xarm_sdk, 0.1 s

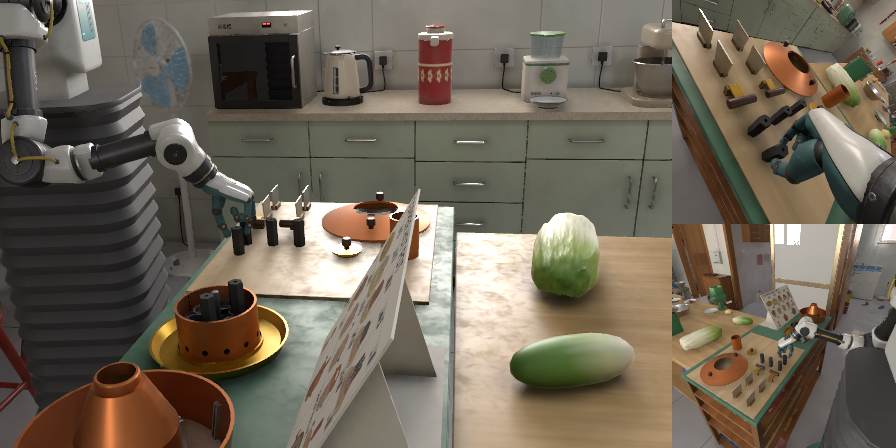R 422 -298 63, 0 0 -100, 94 34 0, 13, tips 16 26 124, 15 66 125, 6 44 74, -10 40 66, -21 39 59. Base. Camera 654 -1599 567, -2 93 -36, 100 0 -4
arm.set_servo_cartesian([421.8, -298.0, 63.1, -180.0, 0.1, 110.1])
arm.set_gripper_position(119)
arm.move_thumb(15.5, 26.1, 124.1)
arm.move_index(15.2, 65.7, 125.4)
arm.move_middle(6.5, 43.6, 74.1)
arm.move_ring(-9.8, 40.2, 65.9)
arm.move_little(-21.3, 38.8, 59.2)
base.move(0.0, 0.0, 0.0)

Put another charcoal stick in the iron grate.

arm.set_servo_cartesian([421.9, -297.9, 63.4, -179.9, 0.1, 110.1])
arm.set_gripper_position(72)
arm.move_thumb(14.5, 30.1, 124.1)
arm.move_index(15.2, 60.6, 125.4)
arm.move_middle(6.4, 43.6, 74.0)
arm.move_ring(-9.8, 40.5, 65.7)
arm.move_little(-20.9, 38.9, 59.1)
base.move(0.0, 0.1, 0.0)
